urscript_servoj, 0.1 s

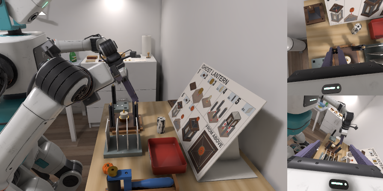R joints 6 57 32 120 -52 92 -65, 339 -244 267, 18 90 -40, 91 0 41, 128. L joints 90 18 -85 104 -113 90 78, 496 6 104, 41 -5 -91, -13 -99 0, 19. Torso joints 291. Camera 353 -786 469, 21 89 -40, 97 -23 0
servoj([0.0993, 0.9900, 0.5610, 2.0870, -0.9042, 1.5982, -1.1396]) # right
rq_move(0) # right
servoj([1.5645, 0.3106, -1.4879, 1.8149, -1.9711, 1.5650, 1.3532]) # left
rq_move(217) # left
set_torso([0.291])

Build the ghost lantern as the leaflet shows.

servoj([0.0984, 0.9892, 0.5613, 2.0876, -0.9047, 1.5983, -1.1397]) # right
servoj([1.5603, 0.3100, -1.4884, 1.8099, -1.9700, 1.5631, 1.3500]) # left
rq_move(255) # left
